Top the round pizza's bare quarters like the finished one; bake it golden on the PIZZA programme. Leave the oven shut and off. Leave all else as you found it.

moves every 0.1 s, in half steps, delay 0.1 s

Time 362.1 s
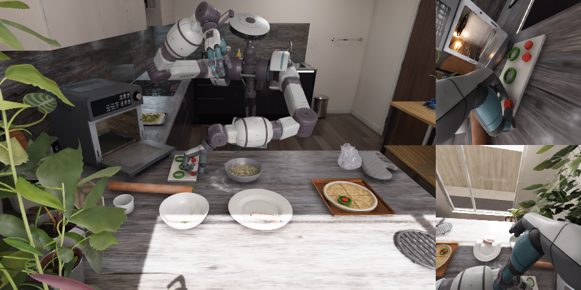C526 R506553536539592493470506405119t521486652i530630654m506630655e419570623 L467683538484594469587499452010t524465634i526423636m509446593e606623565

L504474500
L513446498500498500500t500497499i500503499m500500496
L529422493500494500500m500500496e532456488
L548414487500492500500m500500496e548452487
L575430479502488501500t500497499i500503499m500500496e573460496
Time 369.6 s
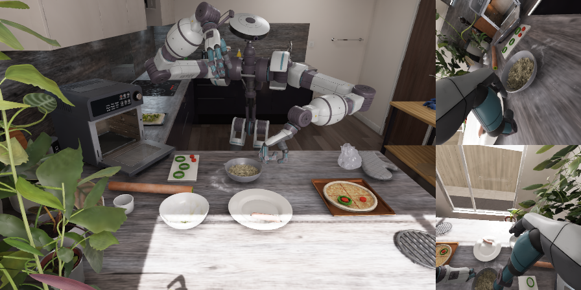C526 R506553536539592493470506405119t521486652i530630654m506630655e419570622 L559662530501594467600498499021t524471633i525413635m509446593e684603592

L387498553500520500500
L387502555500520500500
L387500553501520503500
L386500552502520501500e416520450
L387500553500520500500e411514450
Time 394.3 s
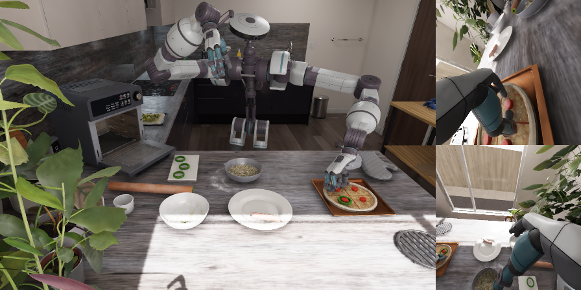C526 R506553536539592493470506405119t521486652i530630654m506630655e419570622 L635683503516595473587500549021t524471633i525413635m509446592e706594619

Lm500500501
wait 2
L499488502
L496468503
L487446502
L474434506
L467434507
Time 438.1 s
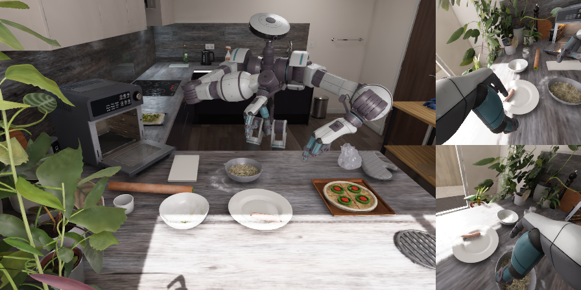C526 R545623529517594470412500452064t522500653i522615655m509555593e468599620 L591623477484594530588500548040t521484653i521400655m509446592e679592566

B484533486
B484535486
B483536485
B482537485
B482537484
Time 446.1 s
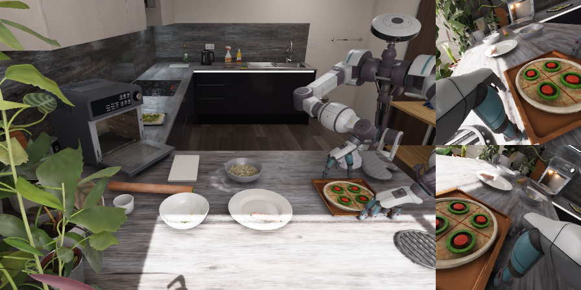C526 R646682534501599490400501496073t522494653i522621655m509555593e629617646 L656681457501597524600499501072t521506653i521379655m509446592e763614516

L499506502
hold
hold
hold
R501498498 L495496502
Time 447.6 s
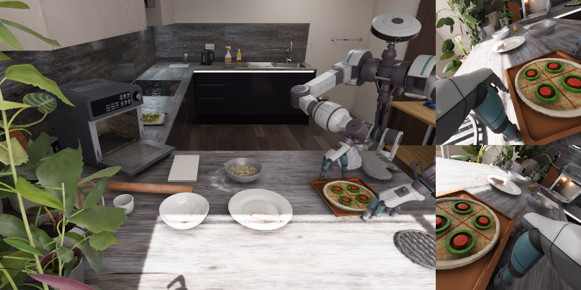C526 R639681532503599490402501478073t522494653i521621655m509555593e625615651 L660681461497597524598498519072t520505653i521379655m509446592e778614513

R477500497498482499500 L521500511501482503500
R478500495496482500500 L521500511502482501500t503501500
R478502495494482499500 L520500513502482501500t503501500
R478500495493482496500 L520500513502482501500t504501500
R476500494493482496500 L519500515502482501500
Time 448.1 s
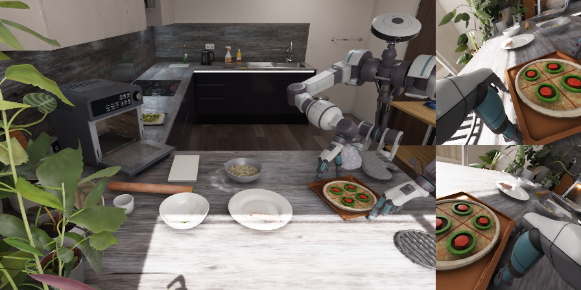C526 R633681531506599488407501463073t522494653i521621655m509555593e622613657 L665681464492597523594499535072t521506653i521379655m509446592e792613512

R476500494488482496500 L519502515504482502500
R479500493487482495500 L519500515504484502500t503499501
R480500494488484493500 L517500514505486503500e532488499
R482500495488486493500 L512500511505486503500
R487500495488490493500i502500500 L509502509504490502500
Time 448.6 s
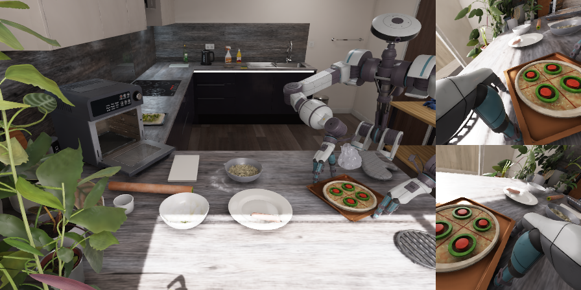C526 R628681529513597480414501449073t522494653i521621655m509555593e618614665 L670681467487596525588500548073t521506653i521379655m509446592e802611512

R494500499489494494500 L508502506504492502500t503499500
R504500509488496493500e490506531 L511500501507496504500
R514500521487498491500 L514500499512498507500
R518500526485498490500 L515502497516500509500
R520502522485500490500 L514502499516500509500t501500500
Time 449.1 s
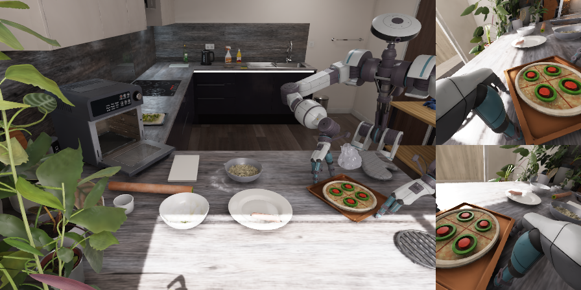C526 R629681532521593469416501445074t522494653i523622654m509555593e616618675 L673681468481593532585499552071t524505654i521379655m509446592e807611513

R514510512490500493500i499499500 L509508500511500506500t498501500
R504512502 L503510499
R501508498i499500500 L498510499
R501508498500500500500 Lt499500500
hold
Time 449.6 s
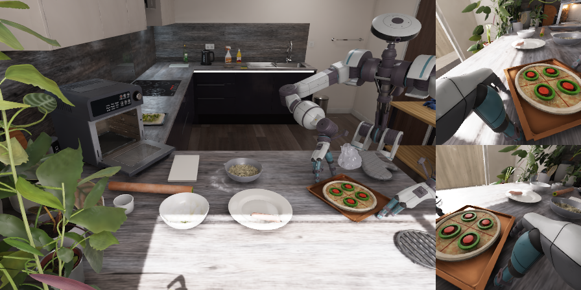C526 R631682533524591465416501445074t522494653i522621654m509555593e616621679 L674683469479591537585499552073t522506654i521379655m509446592e807613513

R500506500
Rt499501500 Lt499499500
Ri499500500
R504506497500502500500 L496502503
R510506494500504500500 L490502506500504500500
R515506492500506500500 L484504509500506500500t499499500
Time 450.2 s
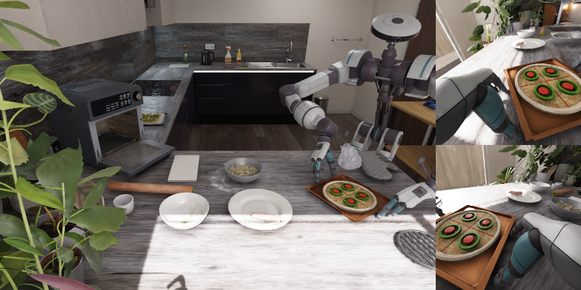C526 R632682533524590464416501446074t521494653i521622654m509555593e616621678 L673683469480591537586499551073t521506653i521379655m509446592e807614513

R517506489502508501500 L482506508500506500500
R514508491498506499500i500498501 L485506508504504502500t500498500
R508508493491502495500e502512508 L490508506510502507500t501497500
R505510496482500491500t502501500i502496501e501522523 L493508505518502509500t503496500i502499500
R504512497479500489500i503497501 L493510505523502512500
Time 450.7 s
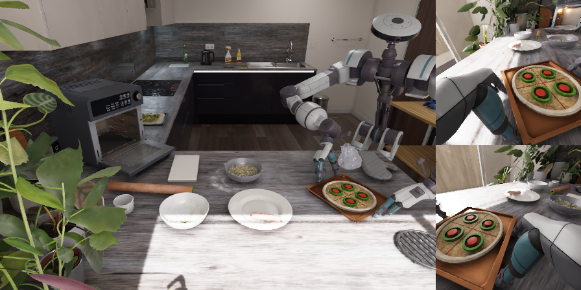C526 R634682532525587458414501450074t519494653i519623654m509555593e617624679 L672682470478588543587499548074t518507652i519379654m509446592e804616514

R505512496477500488500t503505501i503495502m500500498 L493510505524500515500t504495501
R506512494475498487500t503508501i503491502m500499496 L493512505524500515500t505495502i503500501
R506514494475498487500t503507502i503493502 L492512507524500515500t506495502i504500501
R506514492475498487500m500500496 L492514507525500516500i504501501e484530509
R506508492477498488500t502504501m500500496 L491506509521500516500t506495502
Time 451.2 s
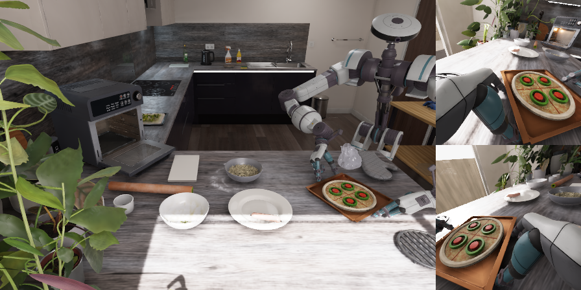C526 R634682532534573441413501450071t520497654i519622654m509554589e619634690 L671683470468573560588498548073t520505653i520377654m509446592e801623516

R507496490484498491500i503495501m500500496e510522515 L491494509514500512500t505496501
R509482491488498493500t501504501i503493502m500500496e505506507 L492480507509502509500
R508472493488498496500m500500496e501498507 L494468506509502509500i504502501
R505478498492498498500t501500500i502498501m500501497e499500506 L498474508t502499500
R505486498m500501500 Lt502500500i504502500
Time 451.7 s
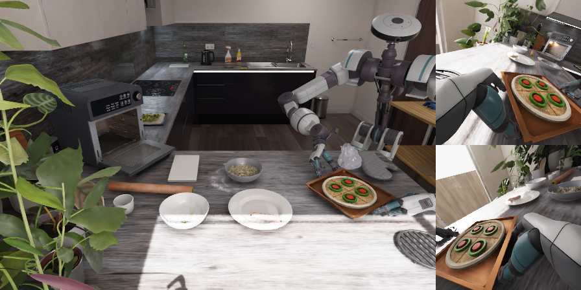C526 R634678531537565434413500451066t521500655i519618655m509554583e620637693 L671678471463565566587500549070t523502654i521378655m509446592e801625516

Rt500501500i502497501 L496496507502502501500t501501500
Ri503497501m500500499 L495500504
Rt500501500i503498500m500500499 Lt500502500
Rt501500500i503499500 Li503501501
R506486497499496502500t501499500i503500500m500500501 L498484508
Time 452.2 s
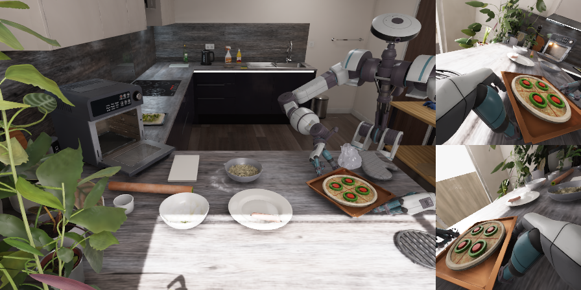C526 R634678531538564433413500451065t521501654i519617655m509555582e620637693 L670678471463565567587500549071t523504654i522379654m509446592e800625516

R506464497t501498500i503501501m500500502 L498460508499502502500t500501500
R505442496496496503500t501497499i503501500m500499503 L498440508498502504500
R505432498i503501500m500499504e487468500 L498432508498504504500t500501500
R505432498496498503500e485466499 L496430507496504503500
R505428496t501498500m500500503e484464496 L497424505t500501500
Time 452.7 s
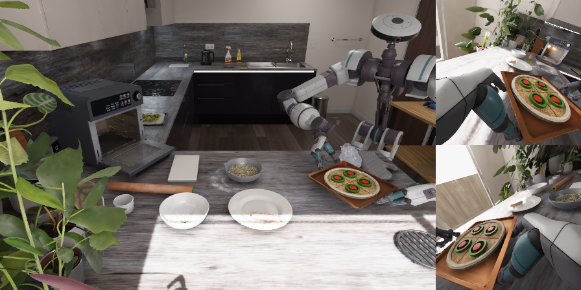C526 R634664531537563432413498451068t520498653i519619654m509554587e617631694 L670664471462565565587502549072t522505654i522379655m509446592e804619515

R505432496498496504500e485466494 L498428508498502504500i502500501
R504430497498496504500t501498500i502501500m500500502e486466497 L496428507498502504500
R509428496496498503500m500500502e487466495 L502426505498504504500
R520428497496498503500e490470490 L509424505496506503500t500501500i501501501
R539438496498500504500e496482482 L527434501496506503500t500496501i501505501m500500499
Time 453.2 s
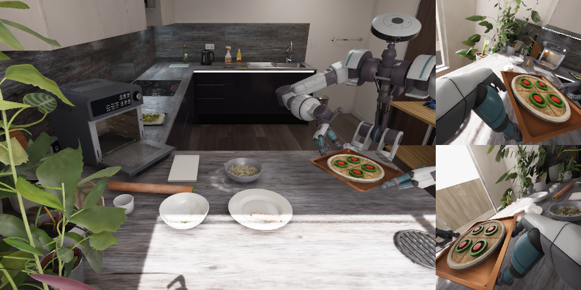C526 R635648531536563431413496451070t520497653i519620654m509554589e614625694 L671648471461566564587504549073t521506654i521378655m509446592e808613513

R566450495498502504500m500500501e504498471 L548448496498508504500t500491502i501510502m500500496
R591466492499504502500e513514459 L568464491501510503500t500486502i501514502
R603480490499506502500m500500501e519524449 L579478488501512503500t501488501i502512502m500500496
R608486490499508502500e523526440 L582486487499512502500m500500496
R608490490500508500500e528526436 L581490489500512500500t501499500i503503501m500500496
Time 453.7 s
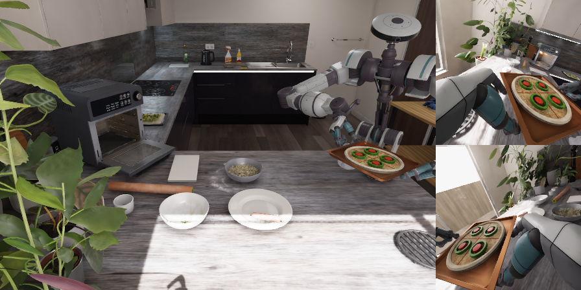C526 R657639530531562428411494456071t519496653i519619654m509554591e617627683 L689638467464566566590506543053t521491655i519391657m509446587e819607514

R607490492500508500500e532526431 L580490491500512500500t500503500i502499500m500500496
R607488492499508502500e535524426 L580490491502512501500t500506499i502496499m500500496
R608490490499508502500e540524422 L583490490502512501500t500507499i502495499m500500496
R609490488500508500500e544520417 L584488488500512500500t500506499i502495500m500499498
R609490491502508501500e550518416 L582490487500512500500t500505499i502496500m500499501
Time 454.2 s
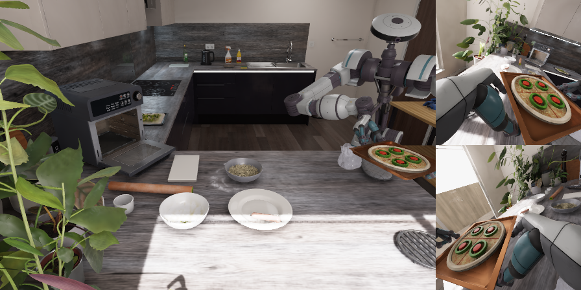C526 R684637528526562426407495463071t520496653i519620654m509554591e627634665 L711636463470566568593505536062t521498655i519384655m509446581e829604516

R608492492502508501500e555516414 L581492489500512500500t501504499i503497500m500500504
R607490492499508502500e558514413 L581490489499512502500m500500505
R608490490499506502500e563512413 L581488489499512502500i502499500
R608490490502506501500e570510413 L583490490500512500500t501502500m500500502
R608490490502508501500e576506414 L581488489500510500500i502499500m500500502
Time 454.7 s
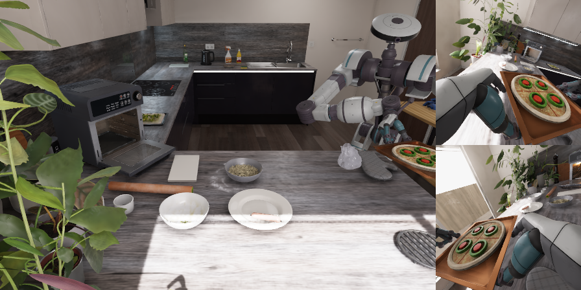C526 R711635526520562424405495470071t520496653i519620654m509554591e643639643 L733634460475567570596506528068t521502654i519381655m509445586e836600518

R607488492499508502500e568480412 L581490489502510501500m500500502
R607490492499506502500e562462411 L580490491502512501500m500500503
R595490492501506503500e564470423 L573490491500512500500t501501500
R579494492502506501500e564488439 L560490494500510500500i502499500m500500502
R553494494 L540492497
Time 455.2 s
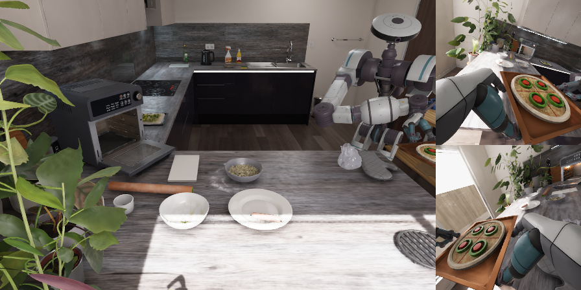C526 R736633523514562423403494478071t520496653i519620654m509554591e660634623 L753632456480566572598506521070t521504654i519380655m509446589e840598519

R526496498 Li502500500
hold
Lt501500500
hold
B501499499
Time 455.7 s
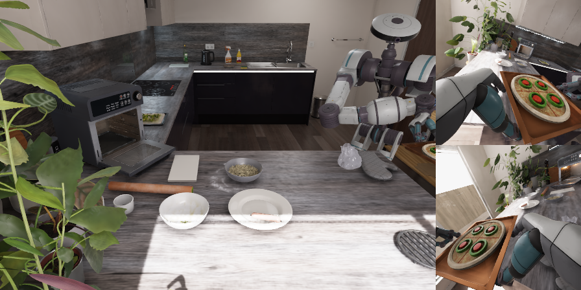C526 R738633523514562423403495478071t520496653i519620654m509554591e663635621 L755632456481566573598505520070t521504654i519381654m509445590e840598519

L501496503 B505495496
Li502499500 B511488492
R494498499 Lm500500501 B517481488
B522475484
B527471480
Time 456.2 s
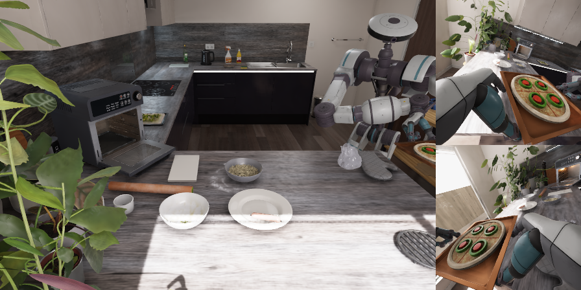C526 R728633525512562423402494481071t521496653i519620654m509554591e656635624 L743632457483566573598506518070t521504654i519380654m509446590e831598518

Lt501501500 B530467478
B531465476
B532464476
B532464476
B531465477
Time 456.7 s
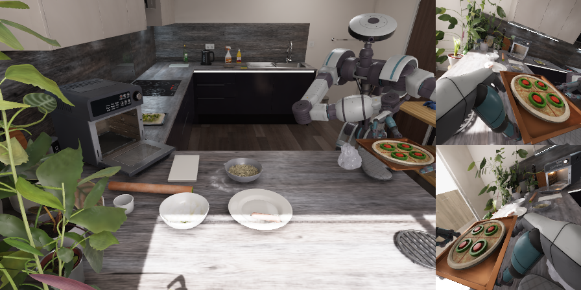C526 R690633533505562422401495489071t521496653i519620654m509554591e629635638 L699632464490566574599505509071t521504654i519380654m509445591e795598517

B529467478
B526471480
B522476483
B517482487
B511488492
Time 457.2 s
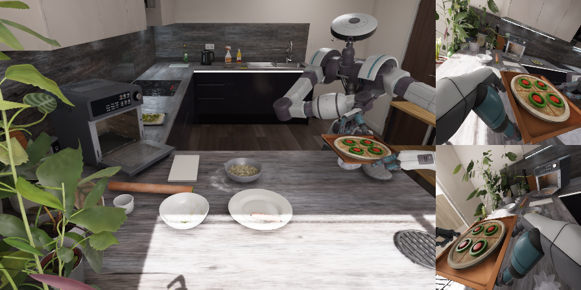C526 R657633543500562422400495497071t521496653i519621654m509554591e602635654 L660632474496566575600505501071t521504654i519380654m509445591e757598520

B505494496
B504498497
B510498495
B520495490
B531492484
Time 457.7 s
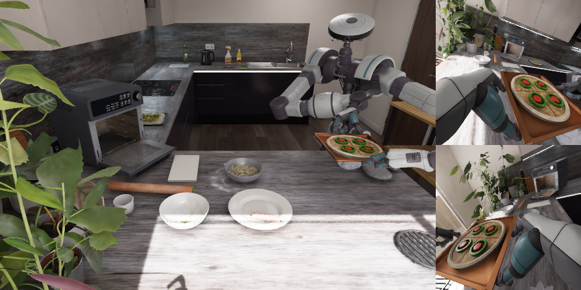C526 R653633544498562422400494498071t521496653i519620654m509554591e598635655 L655631475496566575600506500071t521505654i519380654m509445591e751598519

B540489478
B548487474
B554486471
B559484468
B563483466
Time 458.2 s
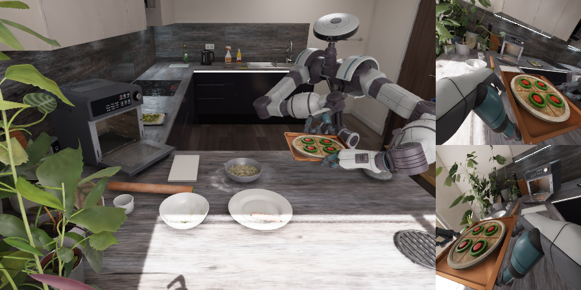C526 R609633545490562422401495509071t521496653i519620654m509554591e567635662 L605632476504566575599505490071t521505654i519380654m509445591e705598510

B566482465
B567482464
B567482464
B565482465
B562483467
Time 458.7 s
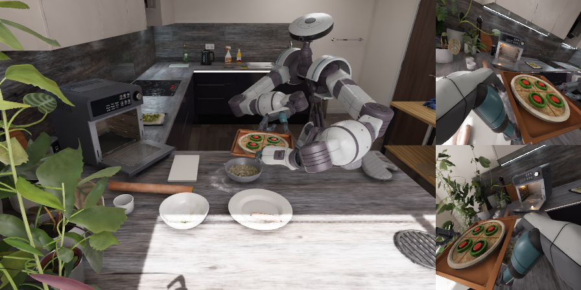C526 R555633553480562424403495522071t521496653i519620654m509554591e528635674 L541632485514566574597505477071t521505654i519380654m509445591e645598505

B557485469
B551486472
B544488476
B537491480
B528493485
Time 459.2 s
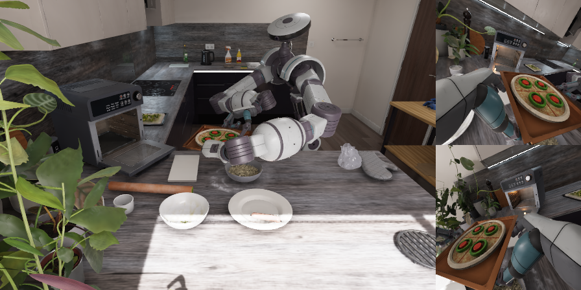C526 R518634562473562426405495531071t521496653i519621654m509554591e505635685 L498632496521566572595505468071t521505654i519380654m509445591e607598507

B518495490
B508498495
B507501496
B515502493
B528503486
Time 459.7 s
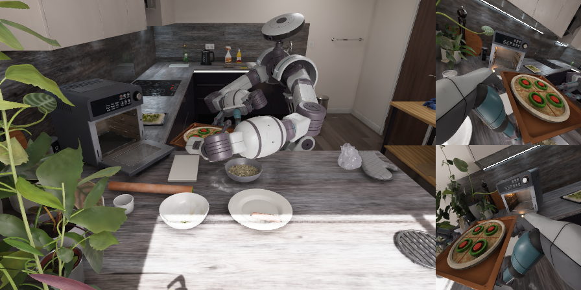C526 R507632566470562427406494534071t521496653i519620654m509554591e494635689 L485631500523566571593506465071t521505654i519380654m509445591e589598508

B541503479
B552504474
B560504471
B564505468
B565505468
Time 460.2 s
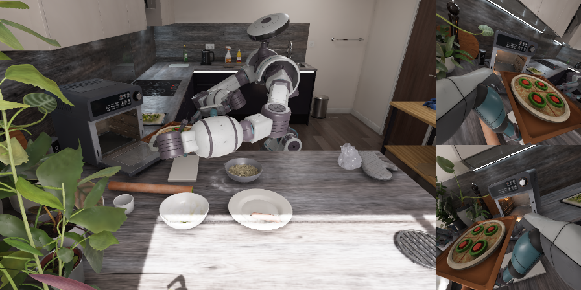C526 R473633570464562430409495542071t521496653i519620654m509554591e475635694 L445632507529566569590505457071t521505654i519380654m509445591e557598506

B563505468
B559504470
B552504473
B543504479
B531503484
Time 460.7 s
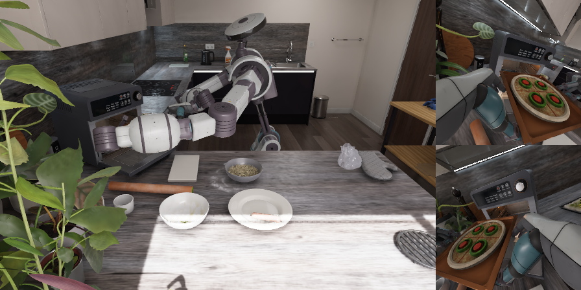C526 R427634582457562435415495552071t521496653i519621654m509554591e442635705 L392633522538566565584505447071t521505654i519380654m509445591e498598508

B518501490
hold
hold
hold
hold
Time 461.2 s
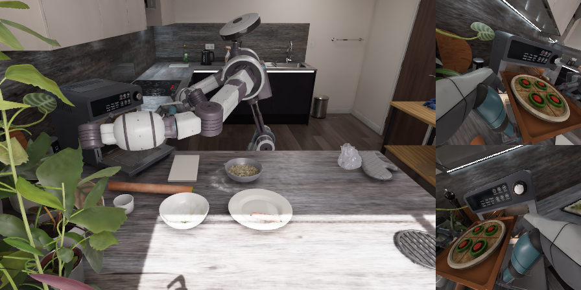C526 R423633584455562435416495553071t521496653i519621654m509554591e438635707 L387631525538566565583505445071t521505654i519380654m509445591e491598509

hold
hold
hold
hold
hold
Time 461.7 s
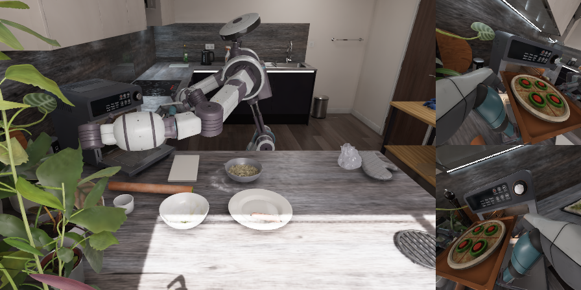C526 R422633584455562436416495553071t521496653i519621654m509554591e438635707 L386632525538566565583505445071t521505654i519380654m509445591e491598509

hold
R505518507 L509518514
R513538518 L515540522
R518552526500498500500e509526534 L523552528498500499500
R519552528e509524539 L525552529
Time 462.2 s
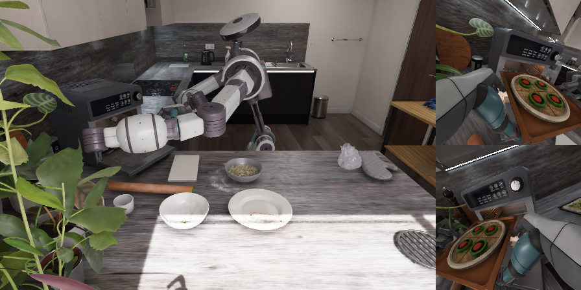C526 R425640587456562435415495553071t521496653i519621654m509554591e440639711 L389639528539566564584504445071t521505654i519380654m509445591e495598507

R518554530501496498500e517536541 L523552533500500500500
R512556529e533560540 L514554533
R496546525500498500500e529550538 L500544530500500500500
R483536523e514526537 L489534526
R486518513 L489518517
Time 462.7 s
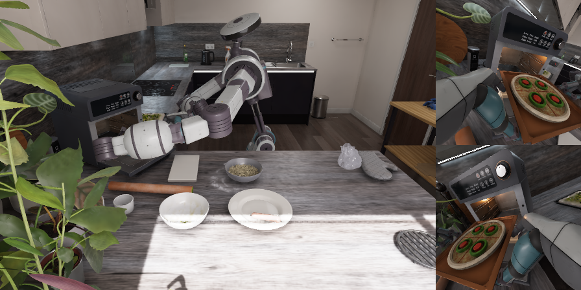C526 R426652594457562435415496552071t521496653i519621654m509554591e445649719 L391651534538566564584503446071t521505654i519379654m509445591e499599506

hold
hold
R501498498
L500498504
R491500504500498500500 L493498510500500500500
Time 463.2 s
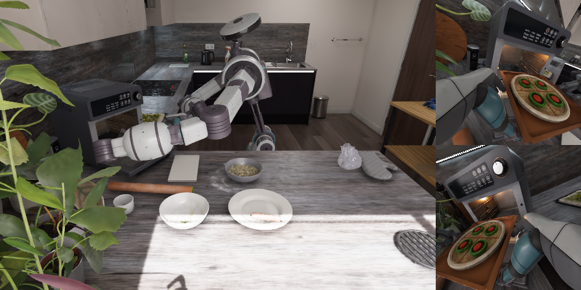C526 R425654595457562434415496552071t521496653i519621654m509554591e446650722 L390653535538566564584504446072t521505654i519379654m509445591e497600507

R483500511 L488498514
R479500514 L484496517
R479500514500496500500 L484496517499500502500
R477498513e491488525 L483496516
R477498513e490486522 L480496516
